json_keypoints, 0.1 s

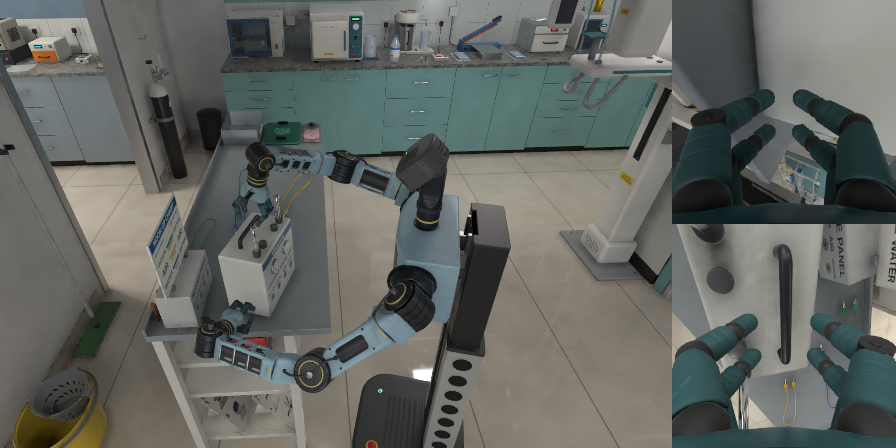R 588 -60 1169, 26 -1 -97, 96 -5 26, 45, tips 19 -30 131, 19 31 131, -19 31 131, -19 -31 131. L 567 121 922, -5 -88 -47, -2 -47 88, 15, tips 19 15 131, 19 -16 131, -19 -16 131, -19 16 131. Base. Camera 88 916 1928, 18 -78 -60, -98 -22 -1
{"right": {"points": [557.4, -58.1, 1284.4, 557.3, -58.2, 1160.2, 619.6, -61.4, 1176.9], "thumb": [18.6, -30.2, 131.2], "index": [18.6, 30.6, 131.4], "middle": [-18.6, 30.6, 131.4], "ring": [-18.6, -30.6, 131.4]}, "left": {"points": [572.4, 226.9, 978.2, 566.3, 112.9, 937.5, 567.1, 129.1, 906.8], "thumb": [18.6, 15.1, 131.3], "index": [18.6, -15.8, 131.1], "middle": [-18.6, -15.8, 131.1], "ring": [-18.6, 15.7, 131.1]}, "base": [0.0, 0.0, 0.000]}

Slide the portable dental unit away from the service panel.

{"right": {"points": [563.1, -58.5, 1267.2, 562.8, -58.6, 1142.9, 625.3, -61.8, 1159.7], "thumb": [18.6, -30.4, 131.2], "index": [18.6, 30.9, 131.5], "middle": [-18.6, 30.9, 131.5], "ring": [-18.6, -30.8, 131.5]}, "left": {"points": [573.3, 218.6, 977.4, 567.2, 104.5, 936.7, 568.0, 120.8, 905.8], "thumb": [18.6, 15.3, 131.3], "index": [18.6, -16.0, 131.4], "middle": [-18.6, -16.0, 131.4], "ring": [-18.6, 16.0, 131.4]}, "base": [0.0, 0.1, 0.000]}
